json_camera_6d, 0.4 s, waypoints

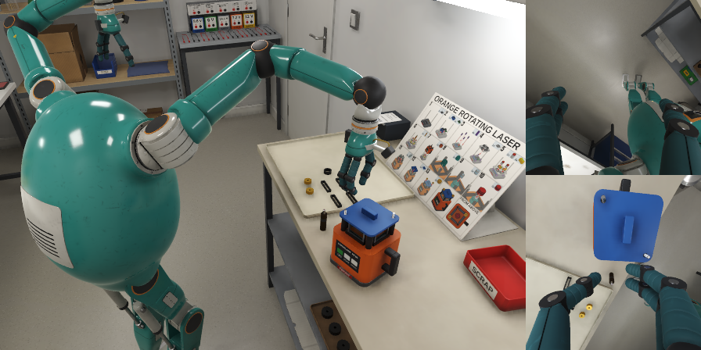R 234 22 964, 1 86 51, -73 36 -58, 34, tips 0 -26 145, 12 25 146, -12 25 147. L -497 -394 1314, 3 83 55, 82 29 -49, 126, tips 0 75 145, 12 -74 147, -12 -74 147. Base. Camera 772, -3 -83 -55
{"right": {"position": [0.234, 0.022, 0.964], "rotation": [0.683, 0.369, -0.631, -0.731, 0.357, -0.582], "gripper": 0.034, "thumb": [0.000, -0.026, 0.145], "index": [0.012, 0.025, 0.146], "middle": [-0.012, 0.025, 0.147]}, "left": {"position": [-0.497, -0.394, 1.314], "rotation": [0.571, -0.469, 0.674, 0.820, 0.293, -0.492], "gripper": 0.126, "thumb": [0.000, 0.075, 0.145], "index": [0.012, -0.074, 0.147], "middle": [-0.012, -0.074, 0.147]}, "base": [0.000, 0.000, 0.000]}

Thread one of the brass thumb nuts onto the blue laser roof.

{"right": {"position": [0.194, 0.002, 1.102], "rotation": [0.869, 0.244, -0.430, -0.494, 0.477, -0.727], "gripper": 0.034, "thumb": [0.000, -0.026, 0.145], "index": [0.012, 0.025, 0.146], "middle": [-0.012, 0.025, 0.147]}, "left": {"position": [-0.497, -0.394, 1.314], "rotation": [0.571, -0.469, 0.673, 0.820, 0.292, -0.492], "gripper": 0.126, "thumb": [0.000, 0.075, 0.145], "index": [0.012, -0.074, 0.147], "middle": [-0.012, -0.074, 0.147]}, "base": [0.000, 0.000, 0.000]}
